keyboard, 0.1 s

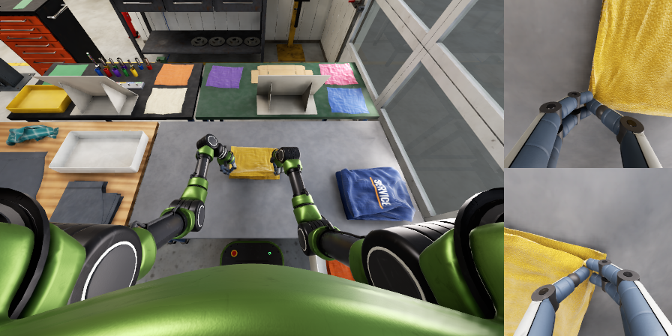R 136 882 449, 0 99 -11, 34 -10 -93, 0, tips 0 -6 145, 12 6 147, -12 8 146. L -132 882 445, 0 99 -13, 100 1 5, 0, tips 0 6 145, 12 -2 147, -12 0 146. Base. Head 0 62. Camera 1734, 0 88 47, 100 0 0

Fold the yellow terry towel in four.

-
